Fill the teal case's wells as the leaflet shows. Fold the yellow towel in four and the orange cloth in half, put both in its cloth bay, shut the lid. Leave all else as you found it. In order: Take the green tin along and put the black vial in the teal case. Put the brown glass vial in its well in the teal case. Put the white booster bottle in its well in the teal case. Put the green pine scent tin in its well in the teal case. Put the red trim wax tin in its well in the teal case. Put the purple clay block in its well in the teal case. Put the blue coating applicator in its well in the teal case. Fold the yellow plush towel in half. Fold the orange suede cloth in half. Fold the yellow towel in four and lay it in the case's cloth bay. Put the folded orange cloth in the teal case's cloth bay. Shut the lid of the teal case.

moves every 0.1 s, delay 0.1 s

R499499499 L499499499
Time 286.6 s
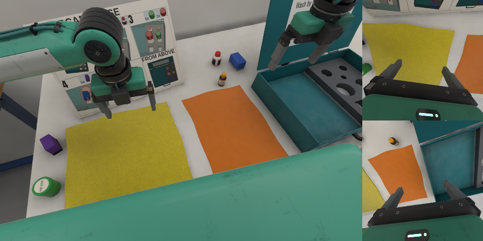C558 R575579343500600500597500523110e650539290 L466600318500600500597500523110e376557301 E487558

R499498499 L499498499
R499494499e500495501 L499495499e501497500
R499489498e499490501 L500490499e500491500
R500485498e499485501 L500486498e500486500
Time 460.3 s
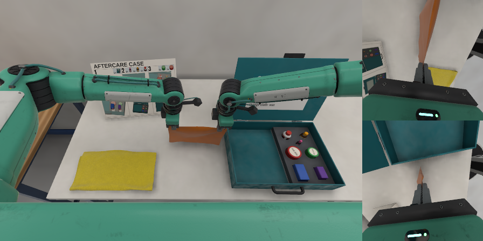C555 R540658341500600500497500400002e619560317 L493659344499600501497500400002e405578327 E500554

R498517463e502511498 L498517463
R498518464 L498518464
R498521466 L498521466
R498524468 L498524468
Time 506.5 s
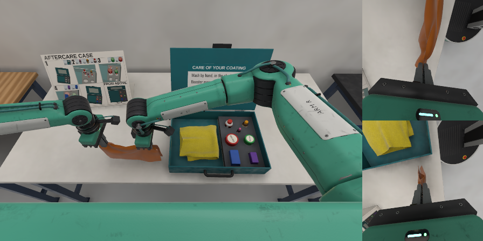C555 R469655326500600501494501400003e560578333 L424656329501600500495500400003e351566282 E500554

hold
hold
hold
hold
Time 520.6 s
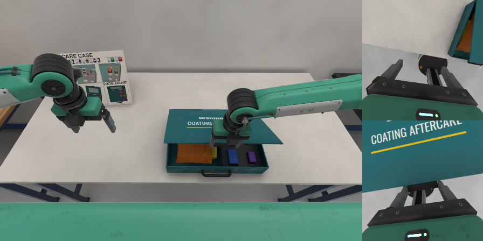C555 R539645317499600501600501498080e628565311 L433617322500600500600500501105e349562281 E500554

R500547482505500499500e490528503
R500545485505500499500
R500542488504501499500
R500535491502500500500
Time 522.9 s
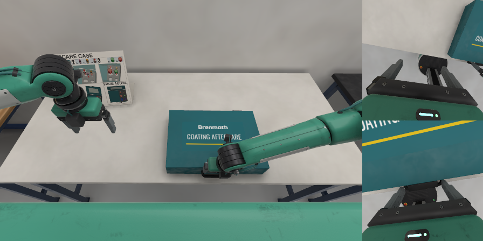C555 R539678310500599514600501498100e623585310 L433618322500600500600500501105e349562281 E500554

R501495499
R501477496
R501458494499501500500
R500448497
R500445500
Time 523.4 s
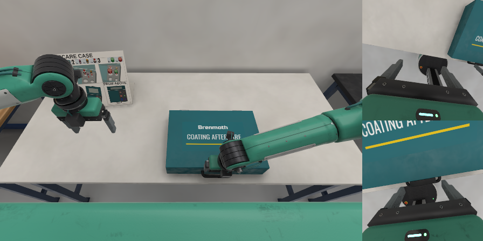C555 R539666308500599513600501498100e626578310 L433618322500600500600500501105e349562281 E500554

R500445503 L500499499
R500451504e503467503
R500471502
hold
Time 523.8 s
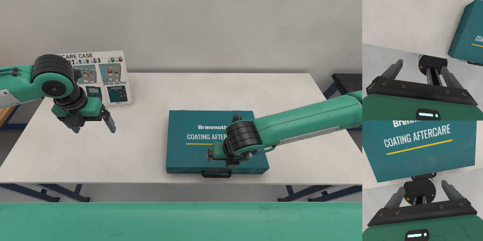C555 R539644310500599514600501498100e628566311 L433618322500600500600500501105e349562281 E500554

R501499499
hold
hold
hold
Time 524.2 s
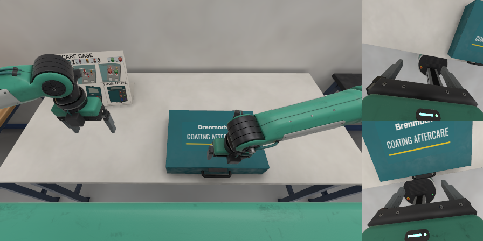C555 R539643310500599513600501498100e628565311 L433618322500600500600500501105e349562281 E500554

hold
hold
R501500499
hold
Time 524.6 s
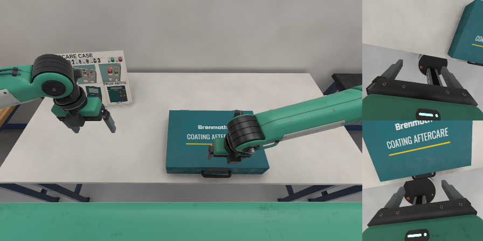C555 R539643310500599513600500498100e628565311 L433618322500600500600500501105e349562281 E500554

hold
hold
hold
hold
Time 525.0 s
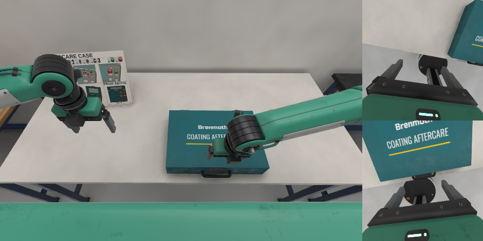C555 R539644310500599513600500498100e628565311 L433618322500600500600500501105e349562281 E500554

done
